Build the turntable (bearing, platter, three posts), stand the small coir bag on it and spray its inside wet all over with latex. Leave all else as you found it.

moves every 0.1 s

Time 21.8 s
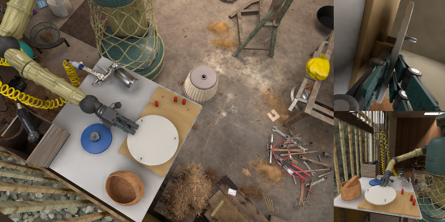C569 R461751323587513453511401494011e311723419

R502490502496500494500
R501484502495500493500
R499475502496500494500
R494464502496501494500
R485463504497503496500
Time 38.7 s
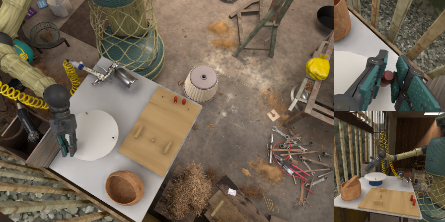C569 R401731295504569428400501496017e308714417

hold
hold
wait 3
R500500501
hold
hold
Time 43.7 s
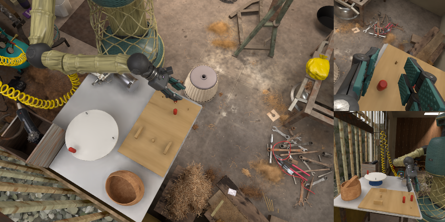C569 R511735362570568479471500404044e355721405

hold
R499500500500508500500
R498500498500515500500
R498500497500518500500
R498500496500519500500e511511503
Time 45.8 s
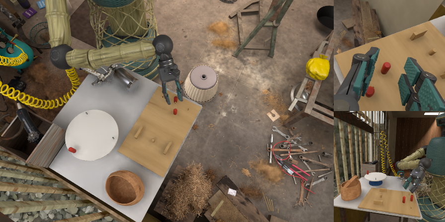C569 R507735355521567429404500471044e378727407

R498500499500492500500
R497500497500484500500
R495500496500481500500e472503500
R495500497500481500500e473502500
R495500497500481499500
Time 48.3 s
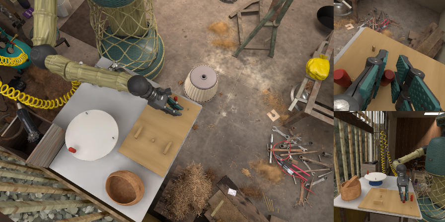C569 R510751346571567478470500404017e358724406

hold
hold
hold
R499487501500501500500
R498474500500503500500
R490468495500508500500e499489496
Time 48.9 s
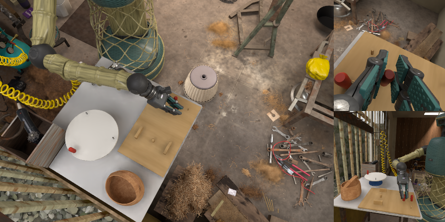C569 R510745345570567477468500405017e357721405

R480470489500513500500e493493498
R470472481500515500500
R465475478500514500500
R462479477500513500500
R461480476500512500500e482494501
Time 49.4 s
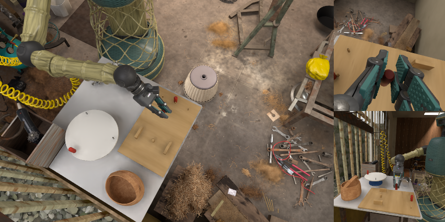C569 R494731335562567460446501416017e347715404

R459483475500511500500e483494501
R459486475500510501500e483495502
R458487474499511501500e484495502
R459488474499511500500e486495502
R459490474500511500500e486497503
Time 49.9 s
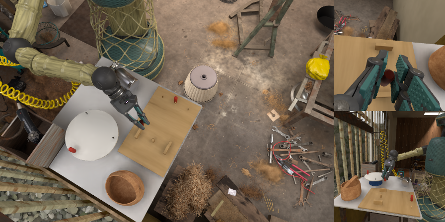C569 R469722319552567447429500430017e333710406

R458493474500512500500
R458497474500514500500
R459501475500515501500
R467509481500516501500e500507502
R477514486499516500500
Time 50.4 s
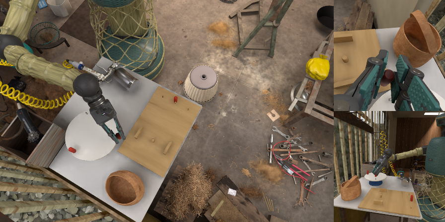C569 R449722307538568437414501449017e327709407

R489512494499511500500
hold
R501500502
hold
hold
hold
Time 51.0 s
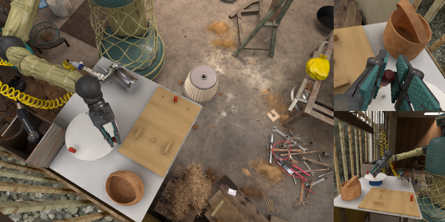C569 R446725305532567433410500457017e327711408

hold
R502500502
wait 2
R500500501
hold
R495502505
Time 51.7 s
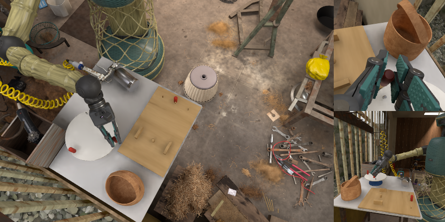C569 R447725305532567433410500457017e327711408

R486504513
R485506515
R492508508
R500510502
R501510501
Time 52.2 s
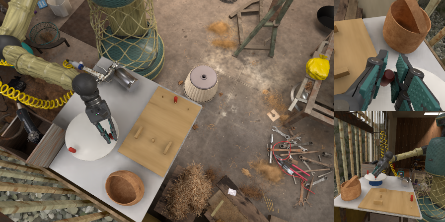C569 R442729309532567433410500457017e321713411

R500509502
R500509501e508509500
R500507501e509507499
R501504501e508505499
Re508503498
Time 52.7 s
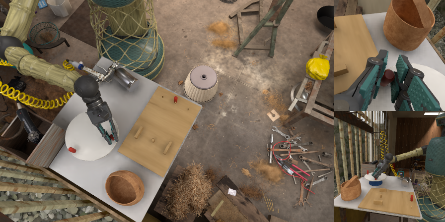C569 R442733309532567433410500457017e321716411

hold
hold
R500499502500500500519
hold
R500500501
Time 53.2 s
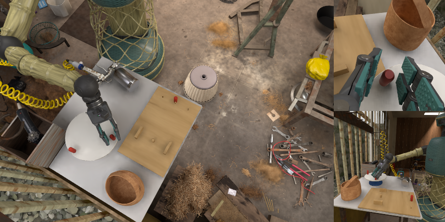C569 R442732309532567433410500457036e321716411

hold
hold
hold
R497484511
R495470521
R506469530500501500500e503493496
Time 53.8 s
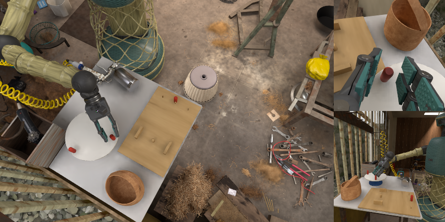C569 R441726313532567433410500457036e319713412

R522477536501502500508e516499493
R534488539501502501500e525502491
R538494539500502501500e528504491
R540499538e532506491
R541501537500501500500e534506491
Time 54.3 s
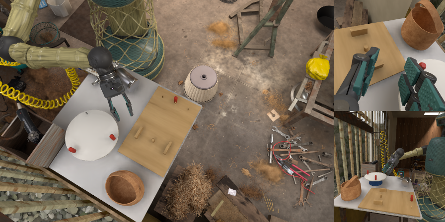C569 R457719333530568433408500460044e329713408

R541503536501502500500e536508492
R541505536e538509493
R542506536500501500500e540508494
R542507535e539509496
R541508534500501501500e540509497
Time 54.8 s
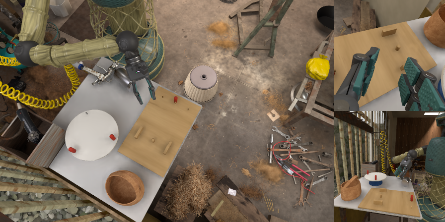C569 R479722352528568432407500462044e348716404

R542510533e542509498
R542513532500501500500e541510500
R541516530500502500500e541512503
R539522524500502500500e538514505
R534527518501502500500e534516507
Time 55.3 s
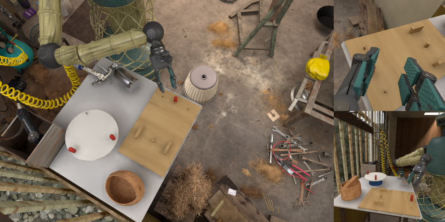C569 R502730368525568431406500465044e371720404

R520519510
R506506504
hold
R499500501
hold
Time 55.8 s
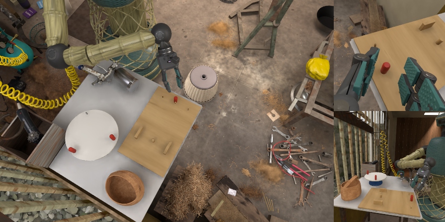C569 R507735370524569432406500466044e376723406

hold
hold
R499500501
hold
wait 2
R502513493499498500500
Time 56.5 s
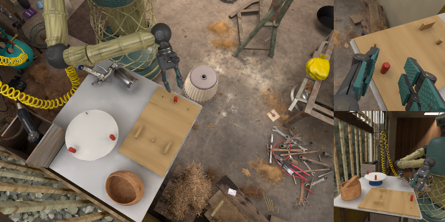C569 R507735370525569432406500466044e376723406

R504525486499496500500
R505529484500495500500
R505526486500496499500
R505523488
R504518490499499500500
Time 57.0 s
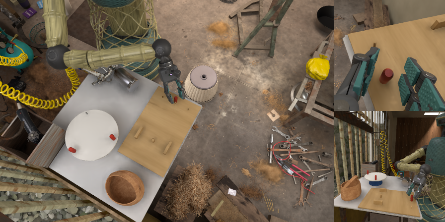C569 R510749362529568433408500460044e374727407

R502510495
hold
hold
R500500501500500500465
hold
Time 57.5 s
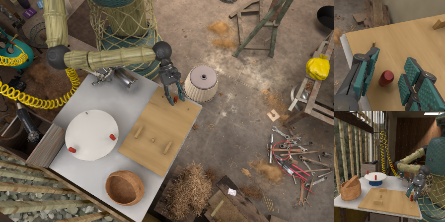C569 R510751361529568433408500460038e374727407

hold
hold
hold
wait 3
R499485501
R495470500e498491496
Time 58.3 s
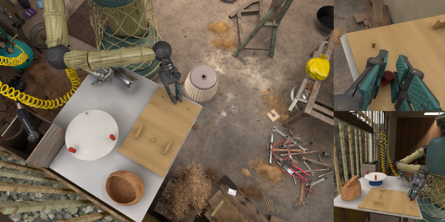C569 R510748361529568433408500460017e374726407

R480465496500501500500
R465469491500502500500
R455474488
R452479488500501500500
R450482487e457496502
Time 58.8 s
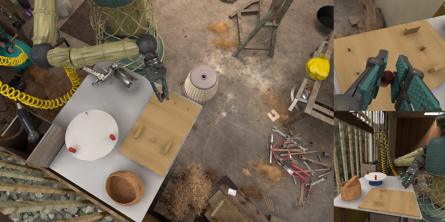C569 R492732356528568432408500462017e358719404

R450485487500501500500e457499505
R451487486500502500500
R450487486
R450488487
R449490487500501501500e458497511
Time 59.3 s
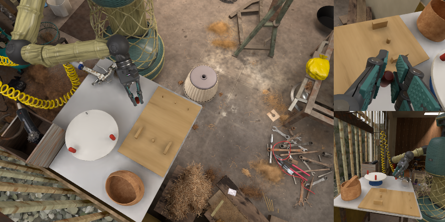C569 R465725348527568432407500463017e333715407

R449491487e460498513
R449492486500501500500e460497514
R449493486e461495515
R449494487500501500500e462496517
R449497487500502500500e464497518
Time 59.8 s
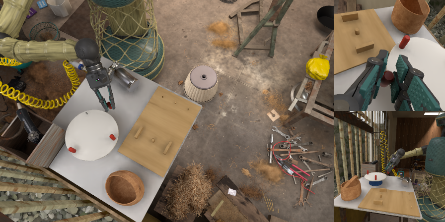C569 R436720340526568431406500465017e310712416

R450501487e466499519
R452509487500502501500e469503520
R458515489e475506519
R476512494500501500500
R492504499
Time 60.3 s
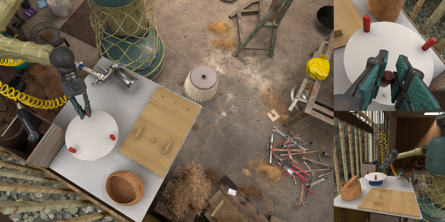C569 R413725333524568431406500467017e293712426

hold
hold
hold
hold
R495503508
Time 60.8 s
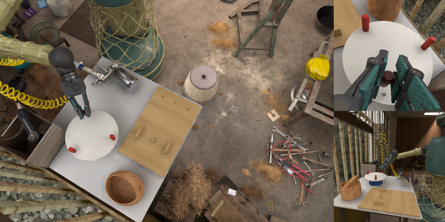C569 R413725334524568431405500467017e293712426

R489506514
R491508511
R497509505
R501510501
R501510501
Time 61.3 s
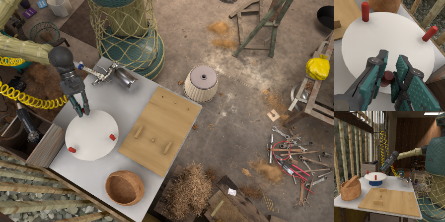C569 R410729337524568431405500467017e289713430

R500509501
R500509501
R500506501
hold
hold
R501500501
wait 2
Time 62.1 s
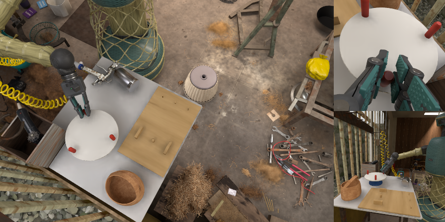C569 R410732337524568431405500467017e289715430

R500500501500500500519
hold
hold
hold
hold
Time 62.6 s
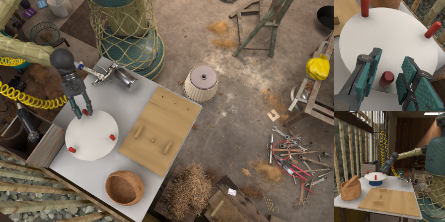C569 R410732337524568431405500467036e289715430

hold
R498485510e501499498
R497469516500499500540e498492498
R503463502500496500540e506486490
R514466480501494501540e517484480
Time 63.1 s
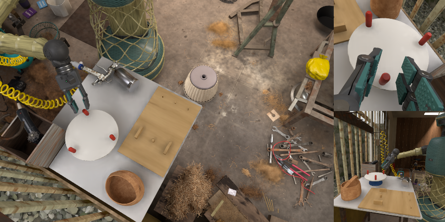C569 R410720338526568432407500464036e288711430

R521475465501494501540e529487473
R523480459500495500540e535490472
R523484458500495500540e537492473
R524486457500496500539e539493474
R524489455500496500500e541494475
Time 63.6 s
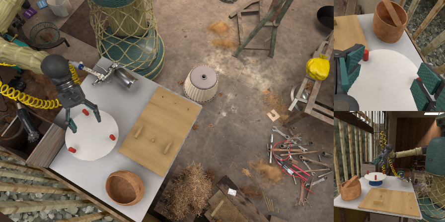C569 R423710315532570436410500455084e303703417

R524491455500497500500e543494476
R524492456500497500500e545494477
R524494456499497500500
R524495456499497500500
R524497456500496500500
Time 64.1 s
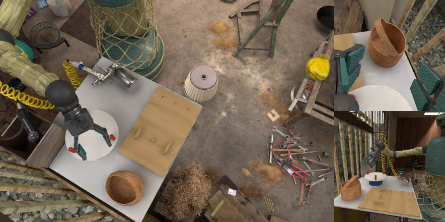C569 R436707290536570439414500449085e324697405

R524499455499496500500e556494482
R524503455499496500500e561494483
R524510458500495500500e564496486
R522515463500494500500
R514512479
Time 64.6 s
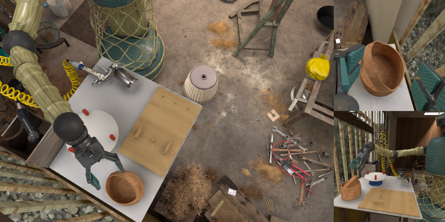C569 R449711268542571444419501441085e350692398

R504504494
hold
hold
hold
hold
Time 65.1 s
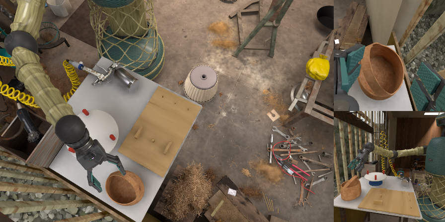C569 R449711267542571443419500441085e352692398

R495503492498498502460
R491507483497496504460
R490510480496495505460
R490510482496495505475
R490511483496496504500
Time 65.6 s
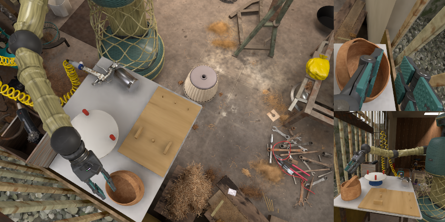C569 R444716258541570442424491435032e358690397

R492515484497497503500
R497523489498498502500
R501528494
R503529498
R503526498
